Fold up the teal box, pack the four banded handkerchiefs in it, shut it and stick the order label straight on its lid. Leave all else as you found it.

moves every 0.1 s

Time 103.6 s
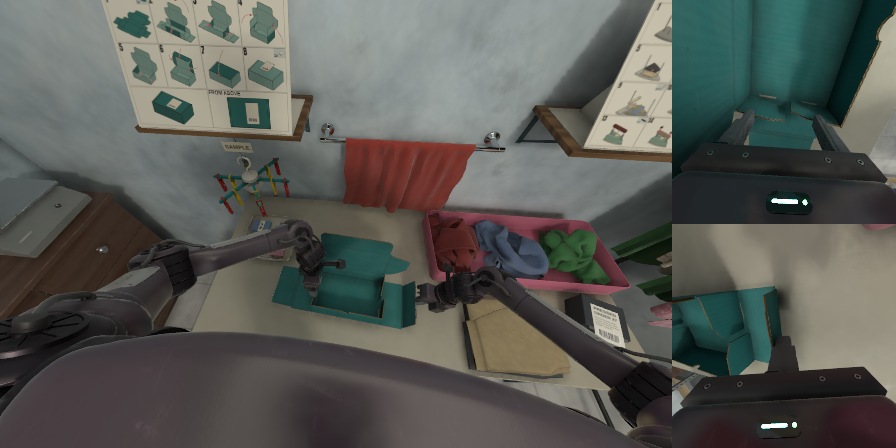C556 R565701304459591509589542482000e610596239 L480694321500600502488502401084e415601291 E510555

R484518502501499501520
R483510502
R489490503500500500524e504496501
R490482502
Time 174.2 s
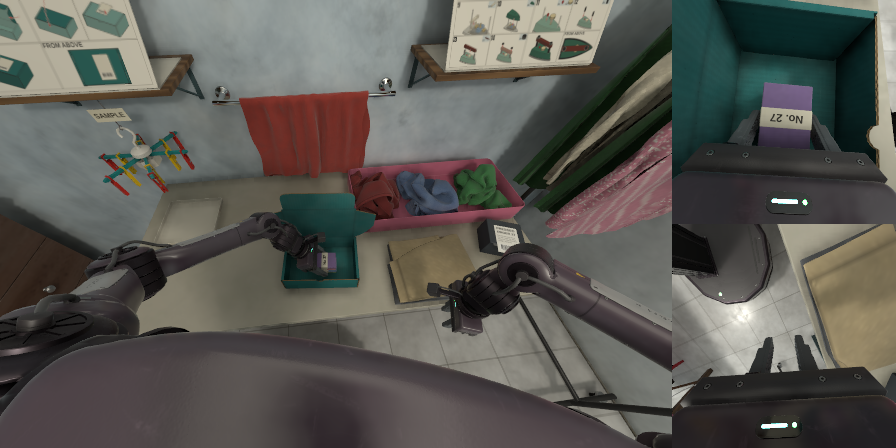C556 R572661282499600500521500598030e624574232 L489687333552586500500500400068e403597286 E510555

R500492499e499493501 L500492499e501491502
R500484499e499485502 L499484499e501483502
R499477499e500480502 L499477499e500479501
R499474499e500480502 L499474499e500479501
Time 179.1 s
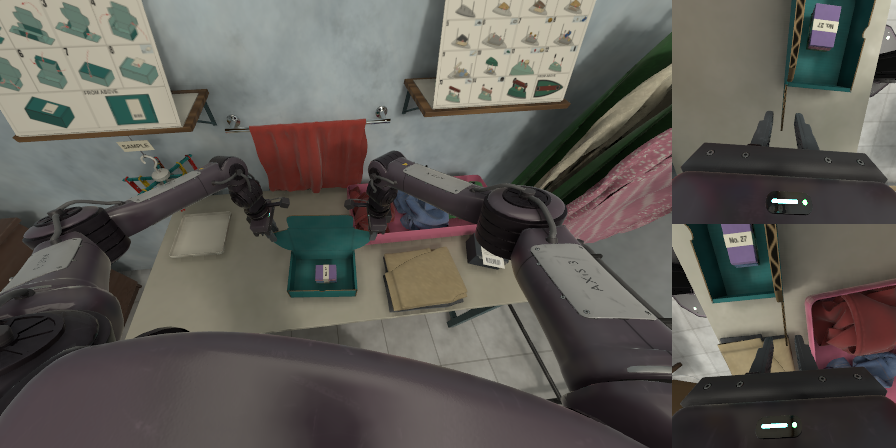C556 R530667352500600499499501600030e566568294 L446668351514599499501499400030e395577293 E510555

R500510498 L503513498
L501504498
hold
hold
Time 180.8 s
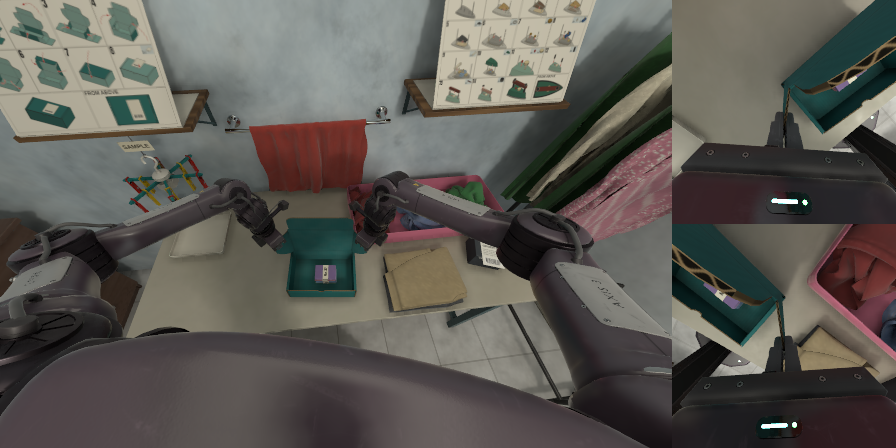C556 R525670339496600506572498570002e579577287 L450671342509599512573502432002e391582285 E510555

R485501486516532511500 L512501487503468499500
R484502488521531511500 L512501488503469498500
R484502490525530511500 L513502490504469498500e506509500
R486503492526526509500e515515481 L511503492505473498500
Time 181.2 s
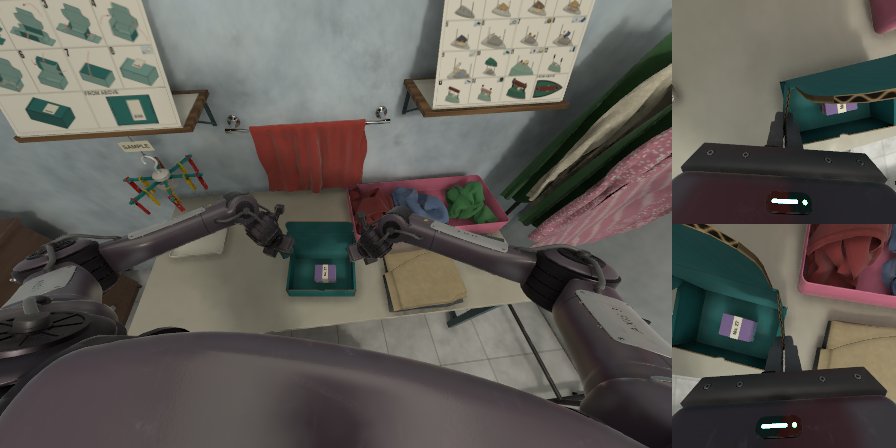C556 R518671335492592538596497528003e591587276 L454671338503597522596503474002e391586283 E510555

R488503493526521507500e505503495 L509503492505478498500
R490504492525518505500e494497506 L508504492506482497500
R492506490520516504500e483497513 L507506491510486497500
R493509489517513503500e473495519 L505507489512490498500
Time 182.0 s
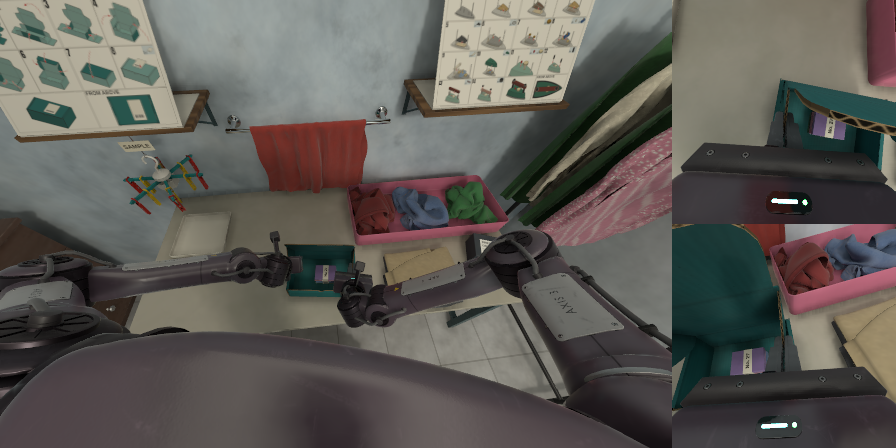C556 R512678327506558581599504490002e575584286 L459678331499585552600497507002e386585276 E510555

R501508496511498499500e476515498 L501506494509500501500
R496509495508498501500e486533482 L501506494508500501500
R498507496507498500500e497546467 L501505495507500501500
R503506496508498498500e498540468 L501504495506500501500
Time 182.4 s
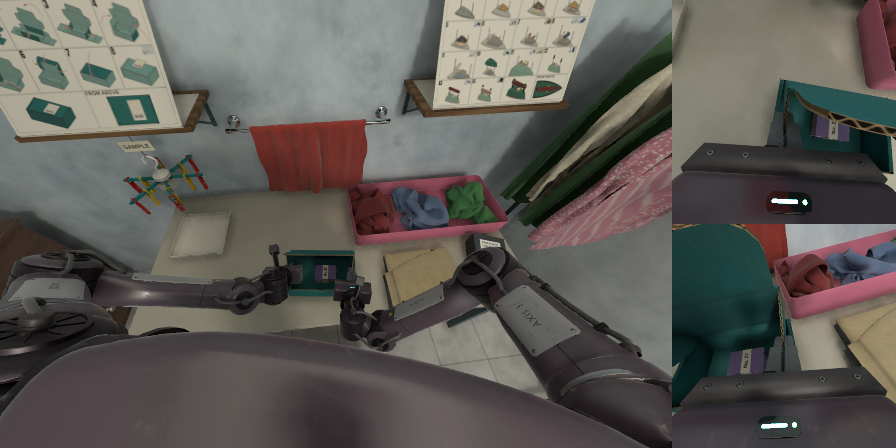C556 R512681326505547588599506491002e568596280 L458681329499578563600497506002e388586278 E510555

R504505496508498498500e494524479 L502504495506501501500
R503506497509497498500e488517485 L501506495507501501500
R502508496510496497500e487520482 L500508495509501501500
R503509496511495496500e489521478 L499508495509502502500
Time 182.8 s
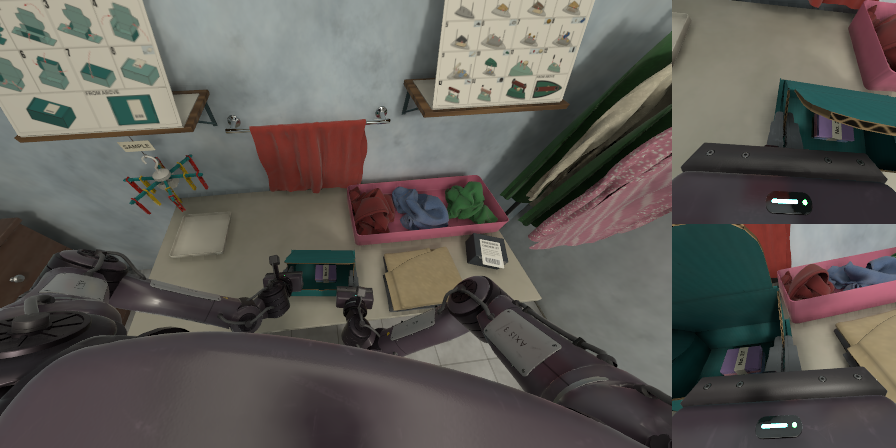C556 R513684324502535593600503496002e564606272 L458683327499570572600498503002e393590281 E510555

R503508495510495496500e491519477 L499506495509503503500
R503505497507497498500e495512484 L500504496506502503500
R501502498503499499500e498505493
hold
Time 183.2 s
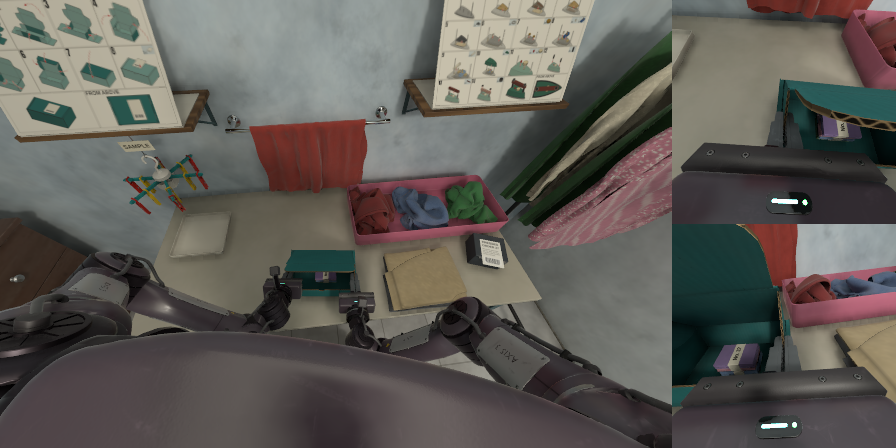C556 R514687323499526597600499501002e561611265 L458685326500563578600501500002e398595282 E510555

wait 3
L501498499
hold
L500498499
hold
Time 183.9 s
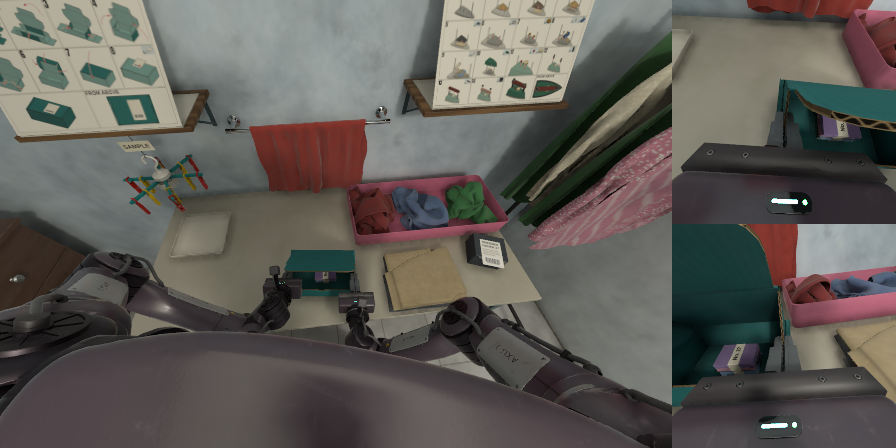C556 R514686323499526596600499501002e561611265 L457685326499563578600501500002e398595282 E510555

hold
hold
L501499498500499500520
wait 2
L501499499
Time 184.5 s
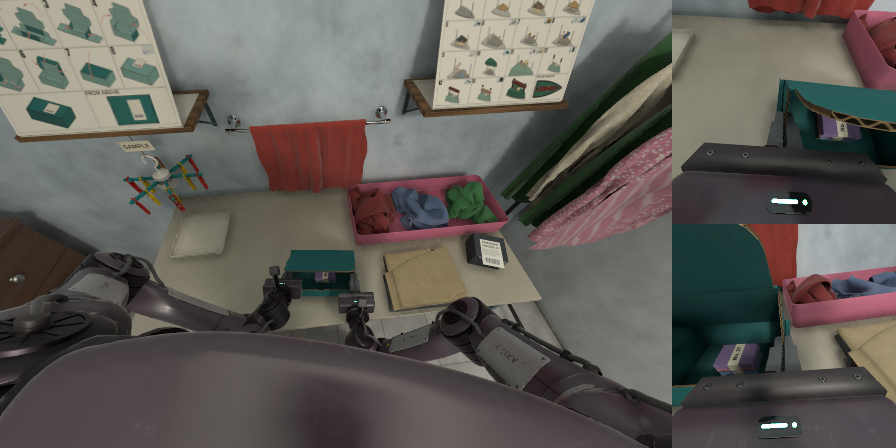C556 R514686323499526596600499501002e562611265 L457685326499563578600501500002e398595282 E510555

hold
hold
hold
hold
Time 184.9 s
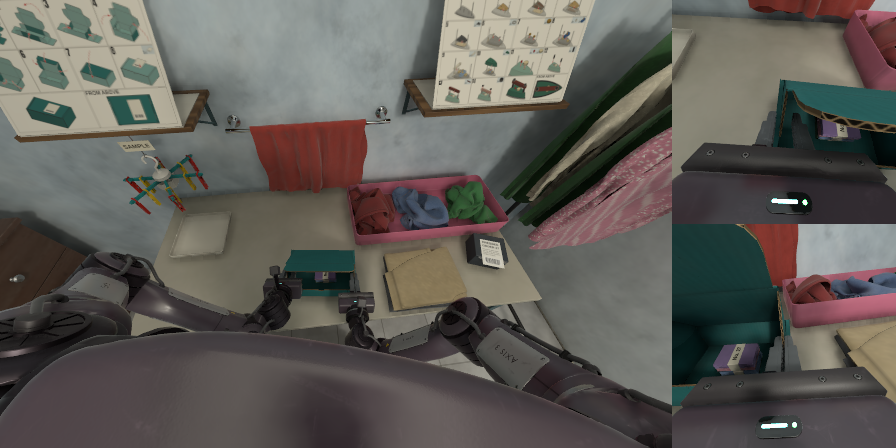C556 R514687323499526597600499501002e561611265 L458685326499563578600501501022e398595282 E510555

L501495494500501500508
L500485482501502500500
L491477477500506502510
L473477484495515507500
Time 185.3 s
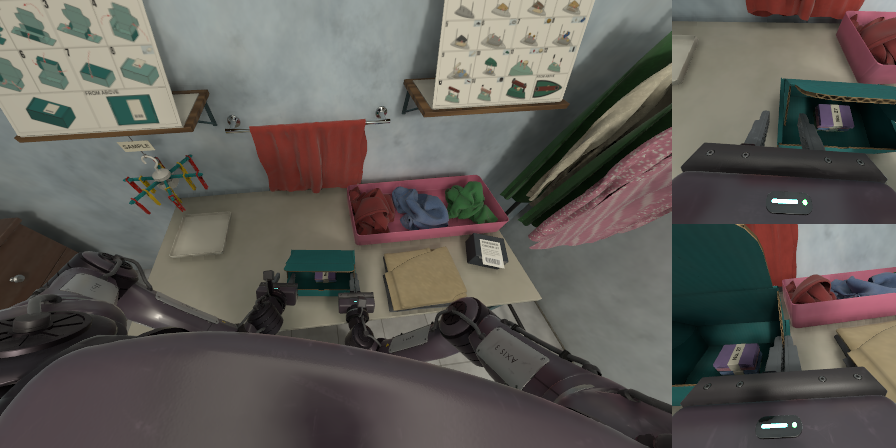C556 R514687323499526597600499501002e561611265 L456680320502563577600502496041e394592281 E510555

L461479494490522510532
L464478500488524510500
L474476502487524510500
L487475506487523511500
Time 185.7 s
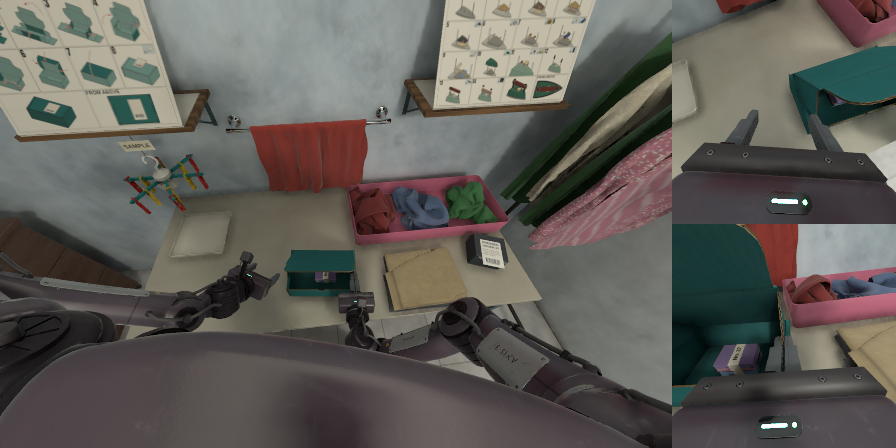C556 R514687323500526597600499501002e562611265 L442669320517578561589514457073e375564270 E510555

L497474511488523511500
L504473514488523510500
L508472517488523511500
L512472518487523512500
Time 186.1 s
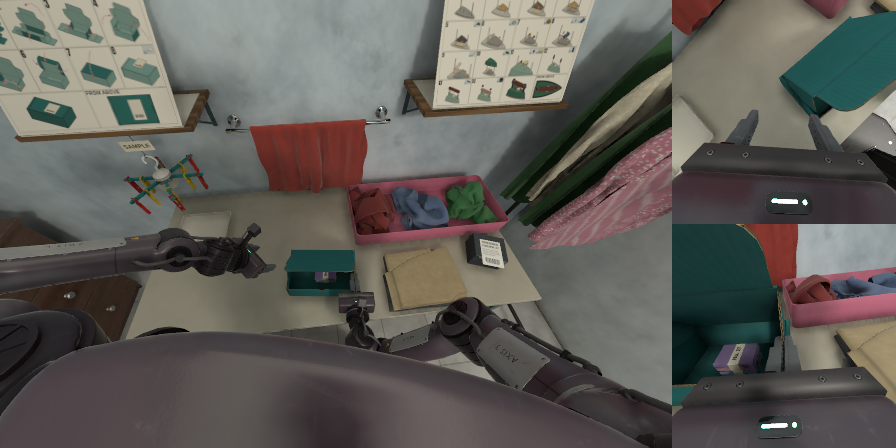C556 R514687323499526597600499501002e562611265 L444657327521589540566517427073e372555266 E510555

L521474517486524512500
L532478515486526513500
L547487510487525513500e545504572
L558495504487524512500
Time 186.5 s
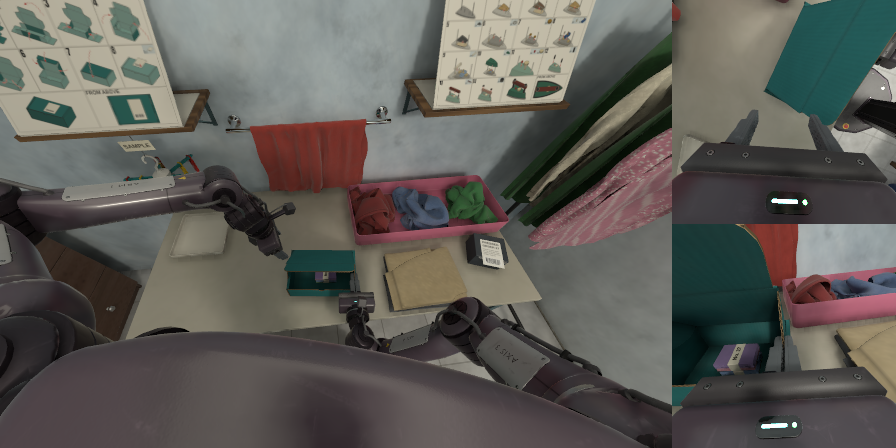C556 R514686323500526597600499501002e562611265 L460650332514598514531509405073e384557289 E510555

L562500501488523511500
L561502498489522510500
L549502497491518508500e567494539
L535501498494512506500e553491525
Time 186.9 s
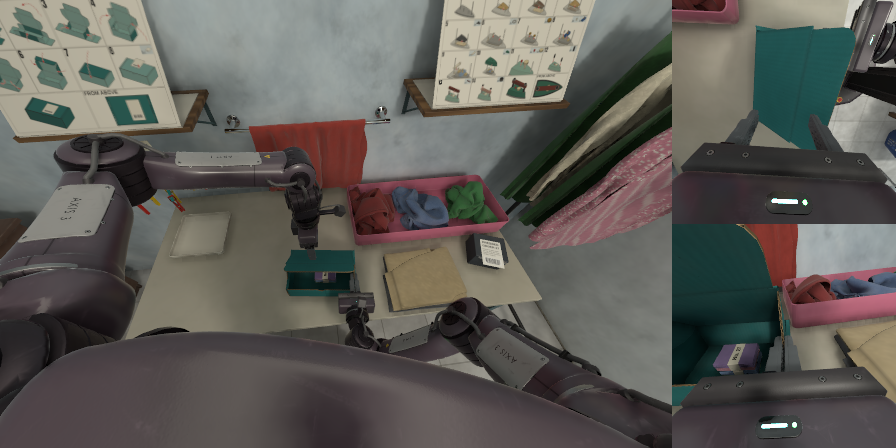C556 R513687323499526597600499501002e561611264 L482652332502600496502496400073e413557311 E510555

L517500499497506503500e530495512
L505500498499502501500
hold
hold
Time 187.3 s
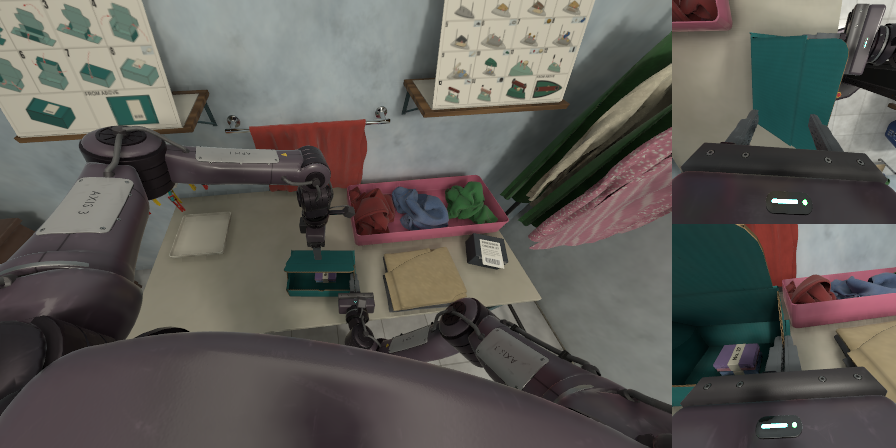C556 R514687323500526597600499501002e561611264 L485652332500600494498494400073e421556314 E510555

hold
hold
hold
L500500499
L500500499
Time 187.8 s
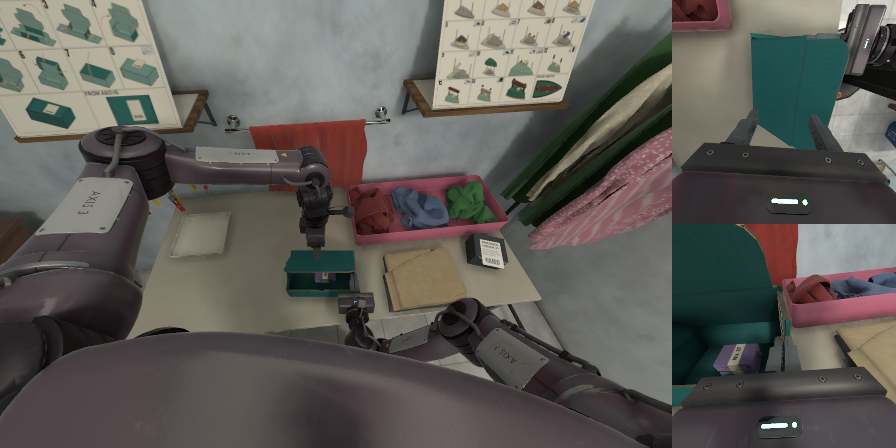C556 R514687323499526597600499501002e561611264 L485652332500600494498494400073e420556314 E510555

hold
hold
L501513485
L501526473
L500531478501500500500
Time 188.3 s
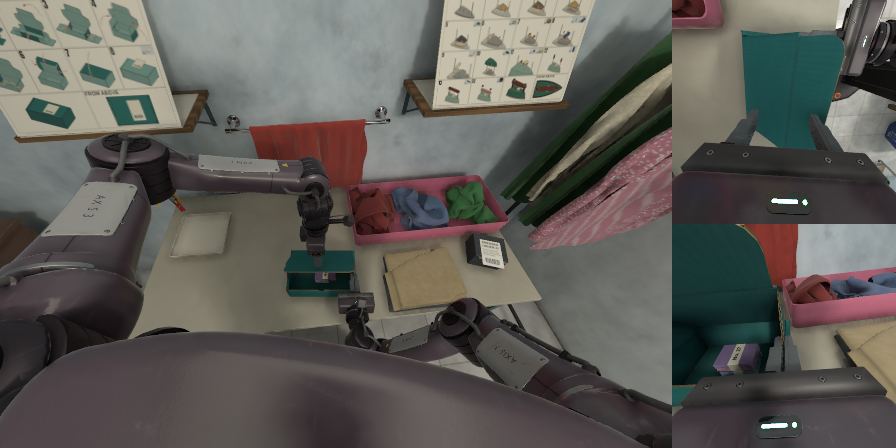C556 R514687323499526597600499501002e561611264 L485656328500600494498494400073e420560314 E510555

L500530492
L500528499
L500525503501500500490
L500524502
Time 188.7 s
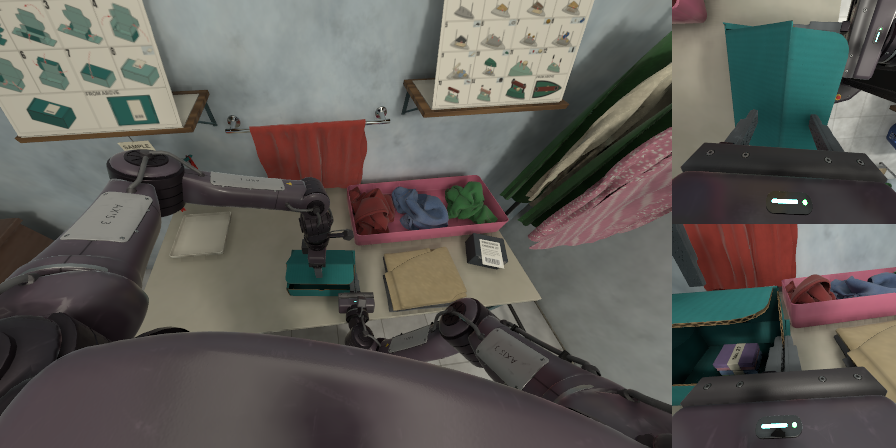C556 R514687323500526597600499501002e561611265 L485669325500600494498494400074e422566313 E510555

L500523500503500500481
L500518500509500500500
L500511503515500500481e499503499
L499509503516500500500
